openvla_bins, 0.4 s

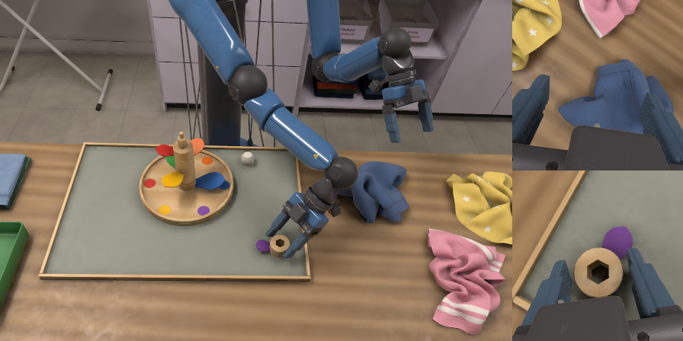R 59 174 1022, -60 75 28, -58 -65 50, 59. L 392 -97 1069, 25 95 18, -90 29 -31, 94. Base. Camera 927, 6 -64 -76

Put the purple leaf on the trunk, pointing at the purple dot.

127 129 128 128 128 128 36 128 128 128 128 128 128 255 128 128 128
